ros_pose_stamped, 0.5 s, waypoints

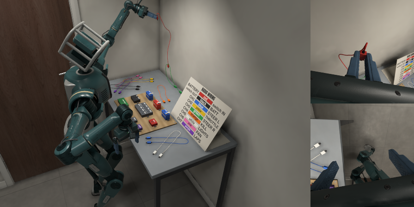R 260 -417 205, -1 1 -100, -81 -58 0, 110. L 488 527 561, 91 -20 -38, -22 -98 -1, 13. Base. Camera 321 -1362 1109, 7 82 -57, 100 -9 -1
right_pose: {position: {x: 0.2597, y: -0.4173, z: 0.2047}, orientation: {x: -0.890, y: 0.456, z: 0.004, w: 0.002}}
right_gripper: {position: 0.1100}
left_pose: {position: {x: 0.4876, y: 0.5273, z: 0.5608}, orientation: {x: 0.824, y: -0.092, z: 0.556, w: 0.058}}
left_gripper: {position: 0.0127}
base: {forward: 0.0000, left: 0.0000, turn_left: 0.000}

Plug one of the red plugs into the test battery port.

right_pose: {position: {x: 0.2598, y: -0.4172, z: 0.2047}, orientation: {x: -0.890, y: 0.456, z: 0.004, w: 0.001}}
left_pose: {position: {x: 0.3767, y: 0.4742, z: 0.4353}, orientation: {x: 0.825, y: -0.192, z: 0.519, w: 0.114}}
left_gripper: {position: 0.0000}
base: {forward: -0.0002, left: 0.0000, turn_left: 0.000}
